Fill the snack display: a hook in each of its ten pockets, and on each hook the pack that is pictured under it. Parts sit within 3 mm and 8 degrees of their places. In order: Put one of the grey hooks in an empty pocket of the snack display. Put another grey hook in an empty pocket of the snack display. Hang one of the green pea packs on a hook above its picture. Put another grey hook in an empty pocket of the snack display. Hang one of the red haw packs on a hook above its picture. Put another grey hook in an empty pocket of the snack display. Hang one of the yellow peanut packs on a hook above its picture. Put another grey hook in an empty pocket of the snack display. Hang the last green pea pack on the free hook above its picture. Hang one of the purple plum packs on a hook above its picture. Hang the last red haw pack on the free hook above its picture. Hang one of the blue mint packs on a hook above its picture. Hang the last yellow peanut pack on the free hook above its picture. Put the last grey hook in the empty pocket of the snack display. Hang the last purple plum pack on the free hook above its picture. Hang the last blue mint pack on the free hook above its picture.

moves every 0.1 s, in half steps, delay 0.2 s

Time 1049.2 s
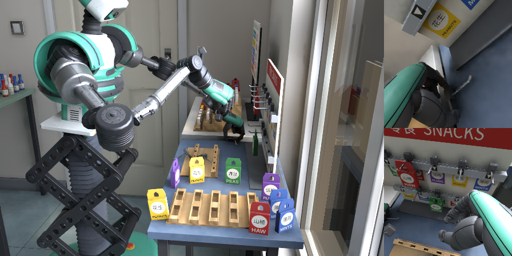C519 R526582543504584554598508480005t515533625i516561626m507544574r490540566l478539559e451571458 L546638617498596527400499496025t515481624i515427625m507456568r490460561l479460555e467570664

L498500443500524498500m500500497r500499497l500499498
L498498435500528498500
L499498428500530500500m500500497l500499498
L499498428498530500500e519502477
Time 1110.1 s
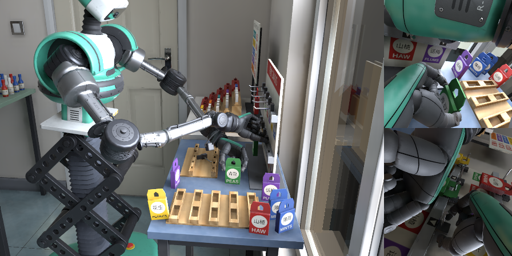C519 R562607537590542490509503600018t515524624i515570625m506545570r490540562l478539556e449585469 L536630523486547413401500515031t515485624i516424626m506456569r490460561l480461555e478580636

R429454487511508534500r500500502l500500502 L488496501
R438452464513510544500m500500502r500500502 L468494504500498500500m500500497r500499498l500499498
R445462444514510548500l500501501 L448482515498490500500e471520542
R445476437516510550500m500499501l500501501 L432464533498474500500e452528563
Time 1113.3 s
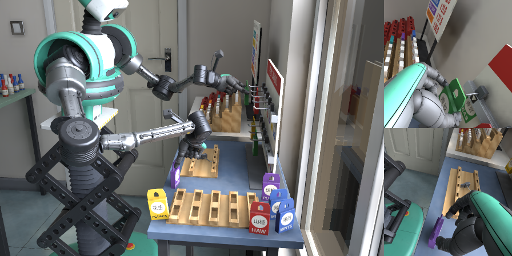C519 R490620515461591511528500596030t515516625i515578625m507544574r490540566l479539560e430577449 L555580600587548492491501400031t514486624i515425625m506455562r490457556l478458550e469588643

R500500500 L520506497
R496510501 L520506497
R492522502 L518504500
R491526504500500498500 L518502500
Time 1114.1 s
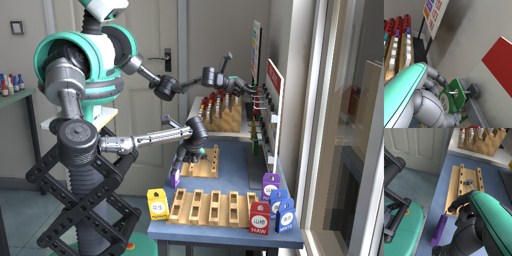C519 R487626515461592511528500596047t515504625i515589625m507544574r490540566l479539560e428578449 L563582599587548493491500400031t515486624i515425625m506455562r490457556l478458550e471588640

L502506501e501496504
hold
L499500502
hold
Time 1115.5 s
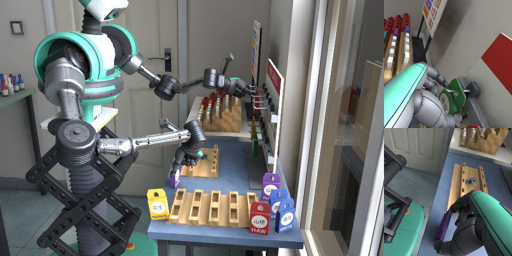C519 R487628516461592511528500596031t515515625i515578626m507544574r490540566l479539560e428579449 L563583599587548492491500400035t515488624i515422625m506455562r490457556l478458550e471587640

Ri501487497m500500497r500500497 Lt500501500m500500506r500502507l501502506
Rt501517498i501485498m500500497r500500497l501501497 Lt500499500m500500506l501501503
R500490500i501486498m500500497r500500497 L490494500m500500506r500499503
R500470500502500500500m500500497r500500497l500500498 L471486501t500499500r500500502l500500502
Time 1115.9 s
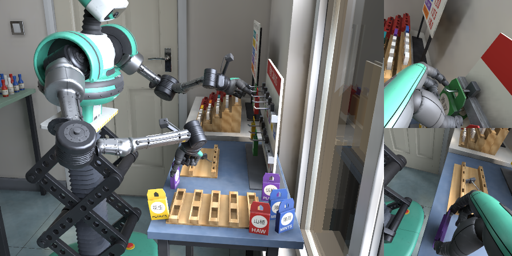C519 R487628516461592511528500596031t515513624i515575625m507544570r490540562l479539556e428579449 L563583599587548492491500400040t515491624i515416625m506456570r490459563l479461556e471587640

R506442501505504495500t500516498m500500497r500500497l500500498 L448480488503506495500r500500502l500500503
R515416502507510488500 L425478465507514486500l500500502e467530508
R530398505512516483500m500500497r500501498l500501498 L412486437509520477500r500501501l500500502e448554488
R543390508516518480500 L410494417510524473500r500501501e439564472
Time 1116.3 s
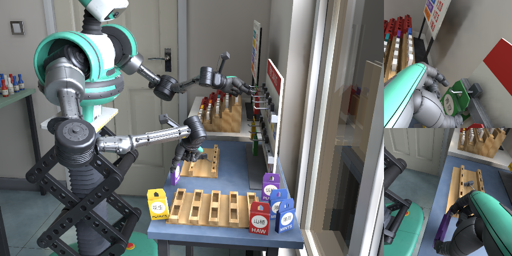C519 R488620516464592514530498596031t515514625i515575626m507544567r490540559l479540554e427576447 L556580597588546491488502401040t515491624i515416625m506456574r490459565l478461558e468590642

R554392511519520477500m500500497r500501498l500501498 L415500406511528470500
R563396513519522475500 L418504401513530468500
R566398517520524472500 L422506400512530466500
R568400516520524472500t501515498m500501499r499502499l500501499 L422508400512532466500e488510493
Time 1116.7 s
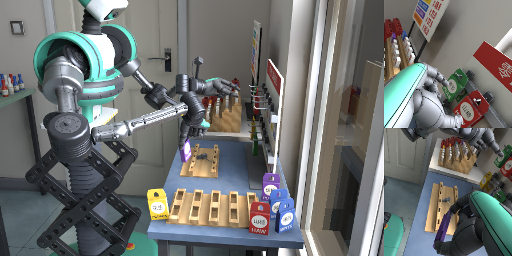C519 R497599518481594527540482590031t515514625i515575626m507544564r490541557l478541552e427572445 L539579580593531478473513405040t515491624i515416625m506456574r490460566l478461560e458599639

R565406515519522475500 L424508399513532468500e495506489
R563410515516518480500 L426506399513532468500e500506482
R555424513513514485500 L433508397511528470500e503506468
R540444511509510487500 L442506397512526472500e506506459
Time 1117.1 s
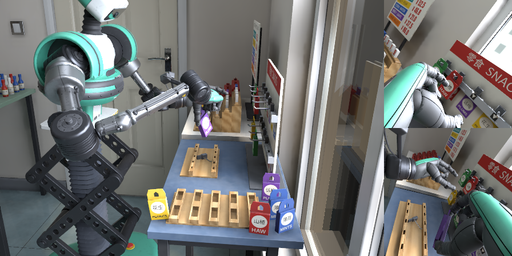C519 R512579522503591540548463580031t515514625i515575626m507545562r490543556l478542551e432571447 L523579559591513460458529414040t515490624i515416625m506456574r490460566l478461560e457601636

R524466506 L461504409509522477500e510502458
L485502432506516484500
R502496501500502498500 L502502458504510491500
L503500481
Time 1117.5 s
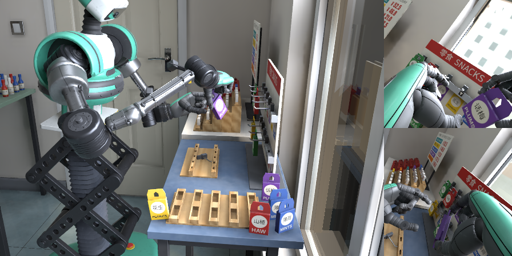C519 R520568524512589545550456575031t515514625i515575626m507545562r490543556l478542550e437571448 L513580538584500446451543424040t515491624i515416625m506456574r490460566l478461560e458602628

hold
hold
L500500502
hold
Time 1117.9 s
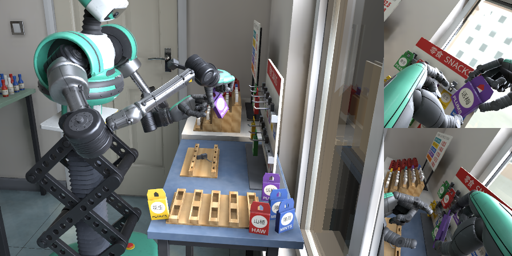C519 R520568524513589544550456574031t515514625i515575626m507545562r490543556l478542550e436571448 L514580536583499444450545426040t515490624i515416625m506456574r490460566l478461560e459602626

hold
L511500493500498502500t500502500i500498500
L521502486
L529502483501498504500
L531504484503498503500
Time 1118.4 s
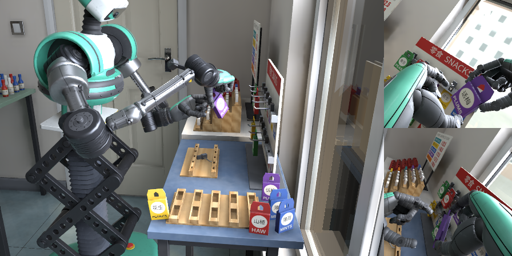C519 R520568524513589544550456574031t515514625i515575626m507545562r490543556l478542550e436571448 L515580535583500445451545425041t515491624i515415625m506456574r490460566l478461560e459602625

L535502481
L534500479
L523498484e514492482
L509500494
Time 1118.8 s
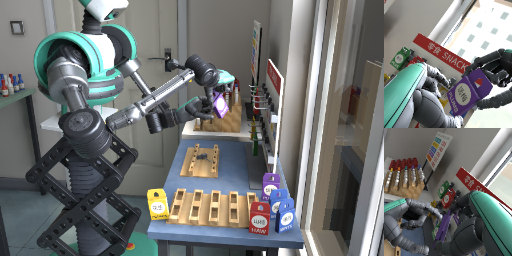C519 R520568524513589544550456574031t515514625i515575626m507545562r490543556l478542550e436571448 L522581532584502446451545425042t515492624i515414625m506456574r490460566l478461560e461601620

hold
Rt502516498
hold
Lt500495500i500505500
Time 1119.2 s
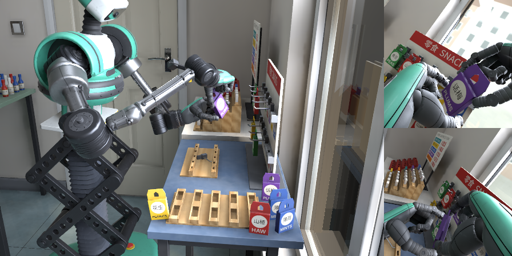C519 R520568524513589544550456574031t515514625i515575626m507545562r490543556l478542550e436571448 L524581530584502446451545425042t515492624i515414625m506456574r490460566l478461560e462600619

Lt500489500i500511500
Lt500488500i500511500
Lt500496500i500503500
Lt500493499i501506499m500500497r500500498l501500498
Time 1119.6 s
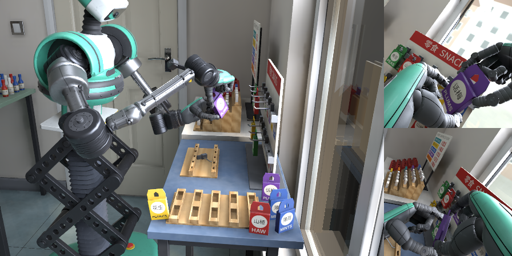C519 R520568524513589544550456574031t515514625i515575626m507545562r490543556l478542550e436571448 L524581530584502446451545425032t515485625i515422626m506456574r490460566l478461560e462600619

Lt501487498i502512498r500500497
Lm500500497r500500497l501500497
Lt501484498i501515498m500500497r500500497
Lm500500497r500500497l501500498
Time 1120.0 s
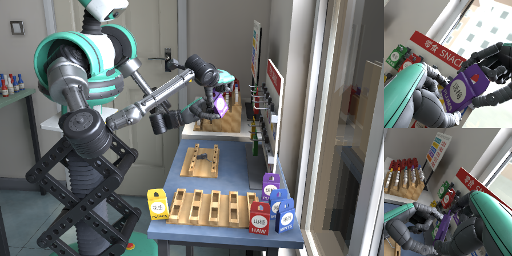C519 R520568524513589544550456574031t515514625i515575626m507545562r490543556l478542550e436571448 L524581530584502446451545425030t515484624i515423625m506456571r490460563l479461557e462600619

Lm500500497r500500497l500500498
Lm500500497r500500497l500500498
Rt501511499i501488498
Rt500504500i500496500 Lm500500497r500499497l500499498
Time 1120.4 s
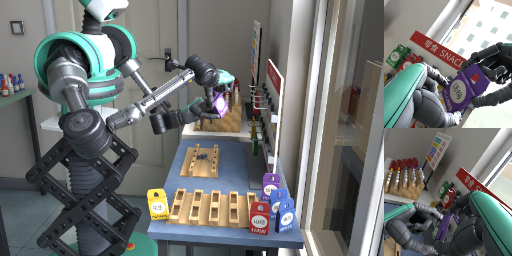C519 R520568524513589544550456574031t515514625i515575626m507545562r490543556l478542550e436571448 L524581530584502446451545425030t515484624i514423625m506456567r490460560l479460555e462600619

Rt500499500i500501500
Rt500499500i500501500
Rt500498500i500502500 Lm500499498r499499499l500499498
Rt500498500i500502500
Rt500495500i500507500m500499502r500499501l500499501
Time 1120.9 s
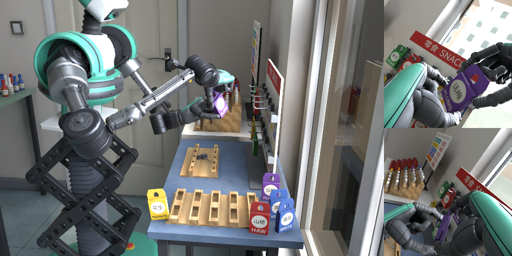C519 R520568524513589544550456574035t515511625i515578626m507545562r490543556l478542550e436571448 L524581530584502446451545425031t515484624i514423625m506455563r490459557l478459551e462600619

Rt500494500i500508500m500499506r500499502l501497503 Lr500498499
Rt500497500r500498506l500499504
Rm500500506r500499504l501498504
R500496498m500500506l501499505
R498482490r500500502
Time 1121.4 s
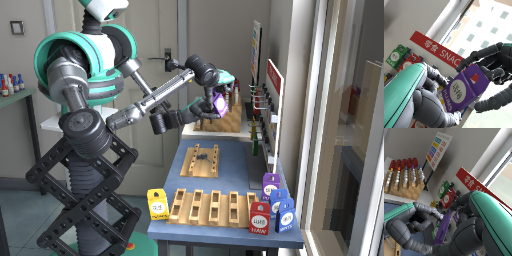C519 R520568524513589544550456574043t515507625i515586626m507544569r490541561l478540555e436571448 L524581530584502446451545425031t515484624i514423625m506455563r490457556l478459551e462600619

R497470478502502501500m500500503l500501503 L500500502499498502500
R504480450506510507500r500500502l500500502 L505502513497494505500
R513504420510518514500r500500502e464484478 L512506530494490508500
R521534402513526519500r500500502 L520512549487482514500
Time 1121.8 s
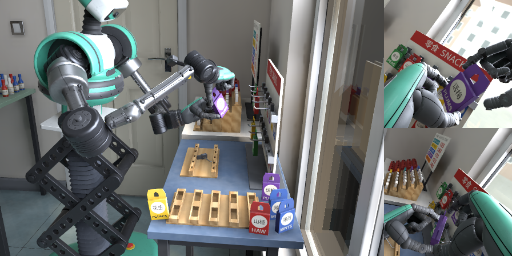C519 R520564519512588546553455572043t515507625i515586626m507544574r490541563l478539559e435569447 L525581531585503447451543424031t515484624i514423625m506455563r490457556l478459551e462600619

R527550399515530521500r500500502 L527514561482474519500
R527562401515532521500r500500502 L531514569479468524500
R528564405516532523500 L534514570478464526500e488510484
R528564406514534523500 L538514569476464527500e495506479
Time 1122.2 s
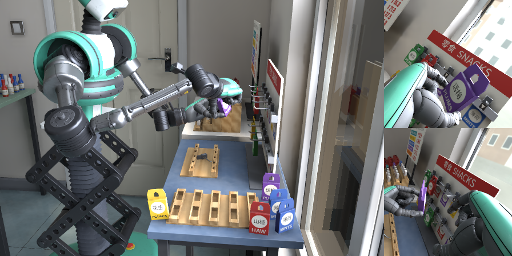C519 R524573499510585553571457555043t515507625i515586626m507544574r490541565l478539559e426568443 L530584543592508461460529413031t515484624i514423625m506455563r490457556l478459551e458602620

R528564406516534525500 L543516566476464527500e498502476
R527562407516534523500 L549516558477466524500
R527562409516534525500 L555516548481470521500
R527564409514536525500 L552512528487480515500
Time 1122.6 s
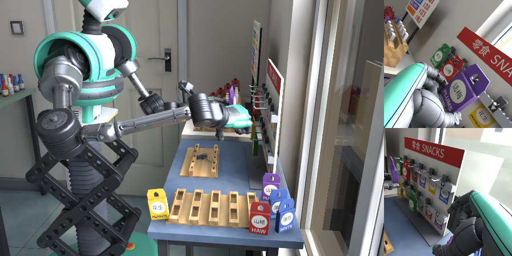C519 R530586481509579560588465532043t515507625i515586626m507544574r490541566l478539559e422570443 L538588557596521481479508402031t515484624i514423625m506455563r490457556l478459551e458603616

R527564409516536525500 L546508509494488510500
R525564409516534523500e516506506 L527504500
R525566409516534523500
R527570409514532521500
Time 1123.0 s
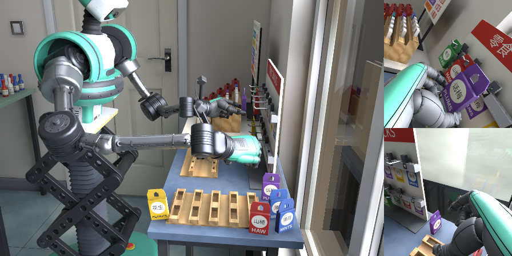C519 R535598462512573567598479506043t515507625i515586626m507544574r490541566l478539559e424572444 L547591561596527490490501401031t515484624i514423625m506455563r490457556l478459551e460601610

R528574415514532521500
R530578431511528520500
R527580450508524517500
R520568481505516511500
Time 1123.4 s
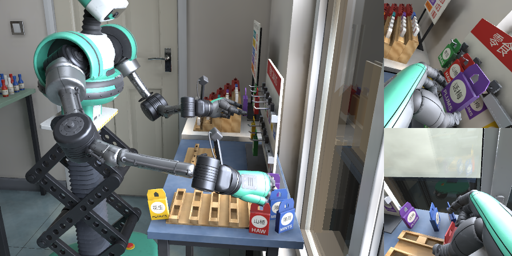C519 R541613445516568572598495483043t515507625i515586626m507544574r490541566l478539559e434574449 L547591561596527490489501401031t515484624i514423625m506455563r490457556l478459551e460601610

R511548503504510507500
R505524511
hold
hold
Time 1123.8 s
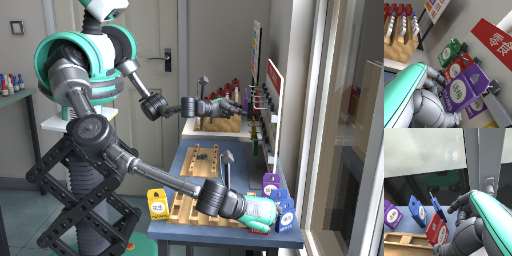C519 R544623443518566573597501475043t515507625i515586626m507544574r490541566l478539559e440576453 L547591561596527490489501401031t515484624i514423625m506455563r490457556l478459551e460601610

R500500500
hold
hold
R500504508498500500500 L508502500500498500500
R499510515 L516506498502494501500
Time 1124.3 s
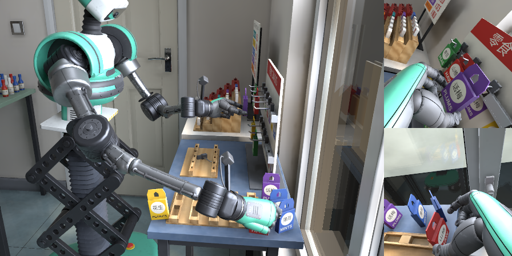C519 R544624443518566573597501475043t515507625i515586626m507544574r490541566l478539559e440576453 L547591561596527490489501401031t515484624i514423625m506455563r490457556l478459551e460601610

R500516518 L522504497
R504514517 L524502496
R504516517 L524504498
R504514516 L522508499
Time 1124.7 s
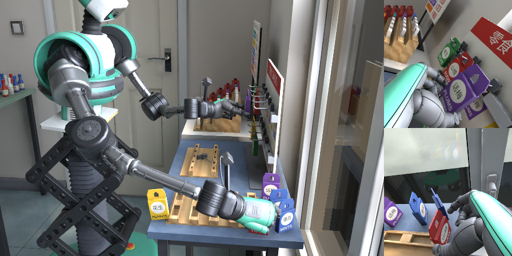C519 R544626446518567572597501475043t515507625i515586626m507544574r490541566l478539559e439578454 L550592561596528493492502400031t515484624i514423625m506455563r490457556l478459551e462600607

R500508510 L520506499
R499502504 L518504498
L518500498e512490499
L516502498
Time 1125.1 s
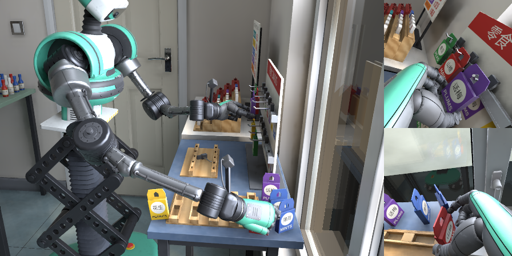C519 R544629448518567572597501475043t515507625i515586626m507544574r490541566l478539559e439579454 L555593560596528493492502400031t515484624i514423625m506455563r490457556l478459551e463598606

L515502501
L510506500
L506504499
L502506500
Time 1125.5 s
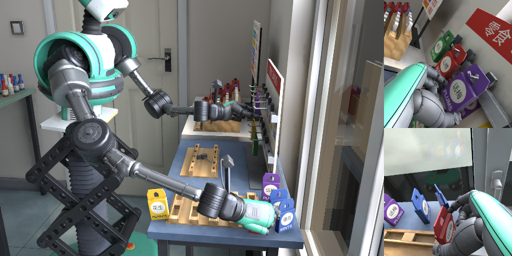C519 R544629448518567572597501475043t515507625i515586626m507544574r490541566l478539559e439579454 L558594560596528493492502400031t515484624i514423625m506455563r490457556l478459551e465597605

hold
hold
L498500500
hold
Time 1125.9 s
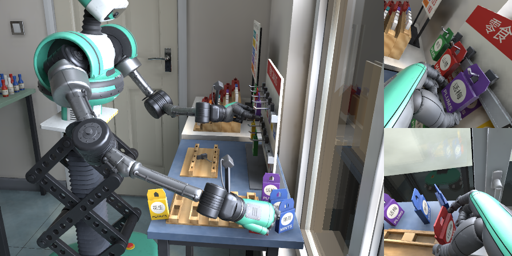C519 R544628448518567572597501475043t515507625i515586626m507544574r490541566l478539559e439579454 L559595560596528493492502400031t515484624i514423625m506455563r490457556l478459551e465597605

hold
Rt500504500i500496500 Lt500492499i501507499
Rt500510500i500491500 Lt499500500i500501500
Rt500510500i500490500 Lt500501500i500499500
Rt500505500i500498500 Lt500502500i500499500
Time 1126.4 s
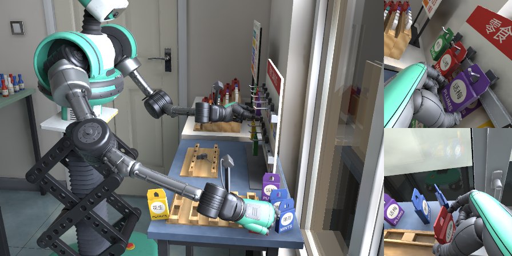C519 R544628448518567572597501475037t515511625i515582626m507544574r490541566l478539559e439579454 L559595560596528493492502400032t515485624i515422625m506455563r490457556l478459551e465597605

Rt500503499i501496499 Lt500502500i500498500
Rt500508499i501490499m500500497r500500497l501501498 Lt500502500i500498500
Rt501512498i502485498 Lt500504500i500495500m500501504r500501504l500500502
Ri501487498m500500497r500500497l501500497 Lt500503500m500501506l500501503
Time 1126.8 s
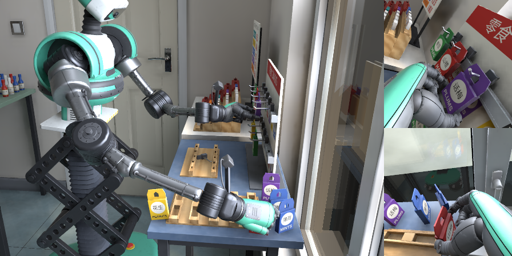C519 R544628448518567572597501475031t515515624i515578625m507544573r490541565l479539559e439579454 L559595560596528493492502400035t515488625i514420626m506455563r490457556l478459551e465597605

Rt501516498i501485498m500500497r500500497l501500498 Lm500500506r500502507l501502506
Rm500500497l500500498 Lm500500506r500500504
R500488500m500500497r500500497l500500498 L490496502500502500500m500500505r500499503l500500503
R500470500498502499500i501485497m500500497l500500498 L472492503m500501504r500500502l500500502
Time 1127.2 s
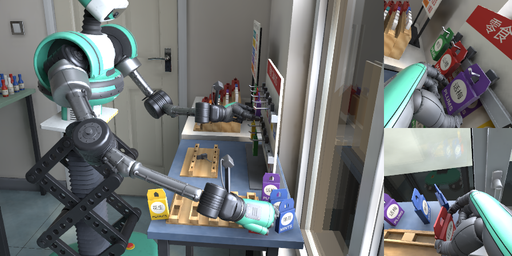C519 R544628448518567572597501475030t515516624i515577626m507544569r490541561l479540556e439579454 L559595560596528493492502400040t515490625i514416626m506456570r490459563l479461556e465597605

R499444506498510500500m500500497r500501497l500501498e459482467 L453482510502512508500l500500502
R495422522500522500500e432468449 L440470517506526515500
R492416541500530500500m500500497r500501498l500501498 L442460523507536521500r500501501
R488432561500530500500 L454458524507536521500
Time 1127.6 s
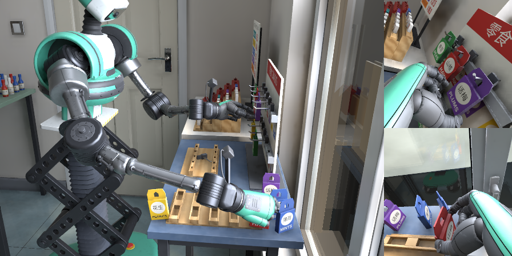C519 R545619450523568570595501468030t515516624i514577625m507544565r490541558l478540553e431576448 L551592561593533485483503402040t515491625i514416626m506457574r490459565l478461559e461600612

R491446570502530500500m500501498r500501498l500501498 L467456525505534519500r500501501e496502561
R491462572502530500500e467460475 L477458524506532517500e503496555
R491470572502528500500e477488489 L483460523506532517500e506492548
R491476574502528500500 L487460522506530517500e508488539
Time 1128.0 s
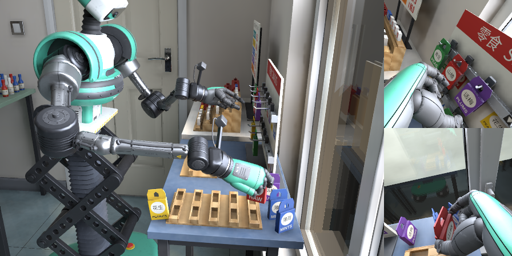C519 R543607462538568563586500448030t515516624i514577625m507545563r490542556l478541551e420566440 L542583565582546464459503409040t515491625i514416626m506457574r490460566l478461559e459602625

R491480580502532500500 L489454523507532519500e511484536
R490488595500540500500 L490446527508540523500e518476539
R489494606500548500500 L494440532509546527500
R490500612500552500500 L496440534509548529500
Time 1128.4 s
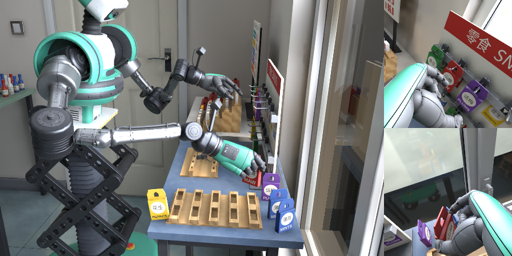C519 R541604479550568554573500431030t515516624i514577625m507545562r490542556l478542551e418572443 L539574569564558449438500421040t515491625i514416626m506457574r490460566l478460559e462598633

R490506612500552500500 L498440533506548517500
R491512613500550500500 L497442532501546494500
R489516616500550500500e571578622 L496446534496542474500
R488520620500550500500e574560632 L496448536493538463500
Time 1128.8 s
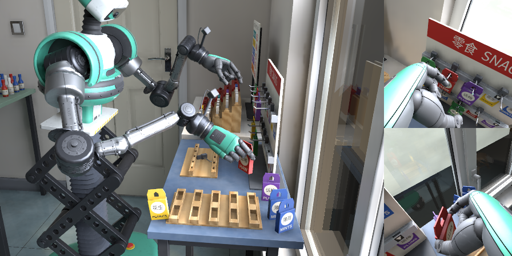C519 R540605500566567533544500410030t515516624i514577625m507545562r490542556l478542551e428592460 L537562575539565435416496446040t515491625i514416626m506457574r490460566l478460559e465593640

R491522622500548500500e574542640 L500452541490538459500
R498524624499546502500e570526650 L505456546490538459500
R507524620499542502500e566508651 L510462551492534459500
R519524611499538502500e560490644 L516468556491526457500
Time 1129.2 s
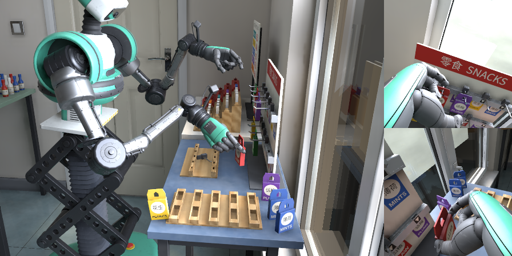C519 R539609523574566510512501401030t515515624i514577625m507545562r490542556l478542551e442601487 L537552582535552422406518470040t515491625i514416626m506457574r490460566l478460559e455594653

R529522584500530500500e552474613 L521478559493512454500
R538516546500518500500e547466565 L525488560497492453500e445526501
R534508512500508500500e536472522 L527500559498478451500e446536480
R520504497500502502500 L530512556498474451500
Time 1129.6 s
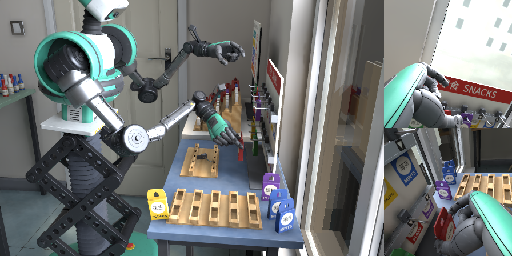C519 R544613539574566493490500400030t515515624i514577625m507545562r490542556l478542551e453597510 L541545594541537417414546478040t515491625i514416626m506457574r490460566l478460559e444596659

L534522555499474453500
L539530556497474453500
L535534551496476460500
L530532540498480467500
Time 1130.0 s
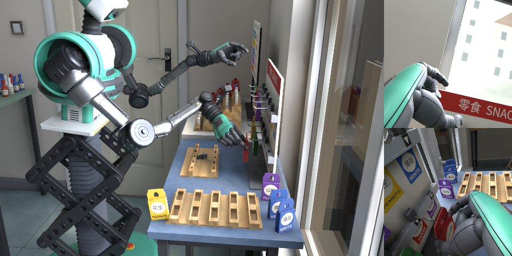C519 R547614539574567492489500401030t515515624i514577625m507545562r490542556l478542551e455595510 L548548606565519426439571464040t515491625i514416626m506457574r490460566l478460559e435601656

L521522526499488480500
L509512512500494490500
hold
L500500498
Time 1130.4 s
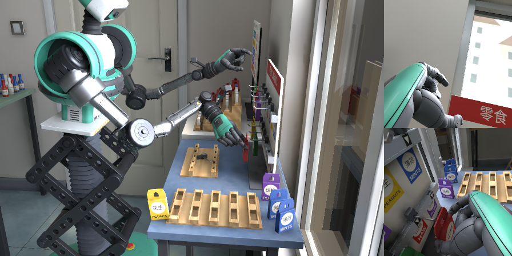C519 R547614539574567492490500401030t515515624i514577625m507545562r490542556l478542551e455596510 L553552613574507433455579458040t515491625i514416626m506457574r490460566l478460559e433602656

hold
hold
R503500497500500498500
R507498494499498496500
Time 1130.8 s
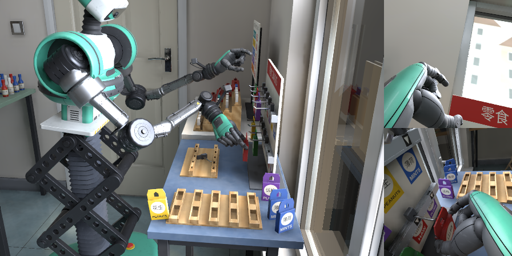C519 R547614539574567492490500401030t515515624i514577625m507545562r490542556l478542551e455596510 L553552612574506433455579458040t515491625i514416626m506457574r490460566l478460559e434602655

R513498495499498496500
R516498496
R520502499
R520506499
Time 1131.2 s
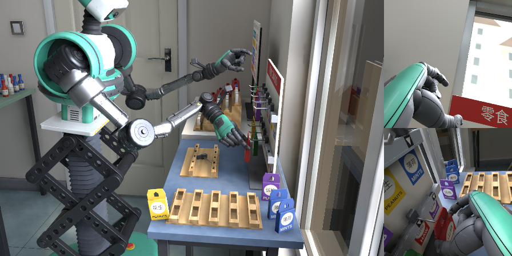C519 R549614538575565493490500400030t515515624i514577625m507545562r490542556l478542551e456595510 L553552612574506433455579458040t515491625i514416626m506457574r490460566l478460559e434602655

R520508499e511488503
R518504498e514486497
R518500498e516484496
R516502498e516486496
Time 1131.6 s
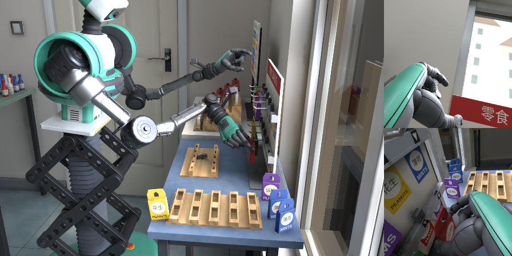C519 R553615538575565493490500400030t515515624i514577625m507545562r490542556l478542551e458593511 L553552612574506433455579458040t515491625i514416626m506457574r490460566l478460559e433602655

R514502499e514486497
R510506500e510488498
R506504501
R502506500t499515498i502485498r499501500
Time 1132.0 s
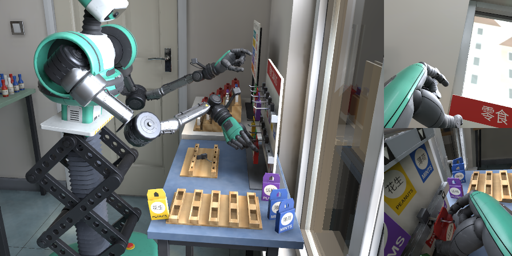C519 R557616537575565493490500400030t515515624i514577625m507545562r490542556l478542551e461590510 L553552612574506433455579458040t515491625i514416626m506457574r490460566l478460559e434602655

R500504500
hold
hold
Rt500508499i501492499
